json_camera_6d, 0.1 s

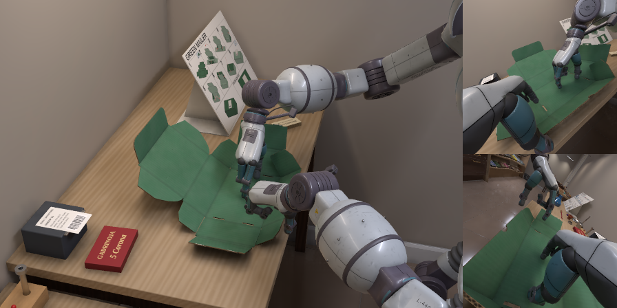R 55 81 1723, -2 84 54, -37 50 -79, 50, tips 22 10 153, 22 106 155, 8 55 93. L 93 161 1525, 2 64 77, 85 40 -35, 60, tips 21 -3 153, 22 -113 155, 8 -54 93. Base. Camera 1028, 1 -84 -54
{"right": {"position": [0.055, 0.081, 1.723], "rotation": [0.929, 0.213, -0.304, -0.370, 0.496, -0.785], "gripper": 0.050, "thumb": [0.022, 0.010, 0.153], "index": [0.022, 0.106, 0.155], "middle": [0.008, 0.055, 0.093]}, "left": {"position": [0.093, 0.161, 1.525], "rotation": [0.530, -0.654, 0.539, 0.848, 0.397, -0.352], "gripper": 0.060, "thumb": [0.021, -0.003, 0.153], "index": [0.022, -0.113, 0.155], "middle": [0.008, -0.054, 0.093]}, "base": [0.000, 0.000, 0.000]}

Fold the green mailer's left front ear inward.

{"right": {"position": [0.057, 0.096, 1.732], "rotation": [0.934, 0.199, -0.297, -0.358, 0.512, -0.781], "gripper": 0.051, "thumb": [0.019, 0.010, 0.153], "index": [0.024, 0.109, 0.155], "middle": [0.009, 0.054, 0.092]}, "left": {"position": [0.089, 0.161, 1.525], "rotation": [0.530, -0.655, 0.539, 0.848, 0.395, -0.353], "gripper": 0.061, "thumb": [0.022, -0.003, 0.153], "index": [0.022, -0.113, 0.155], "middle": [0.008, -0.054, 0.093]}, "base": [0.000, 0.000, 0.000]}
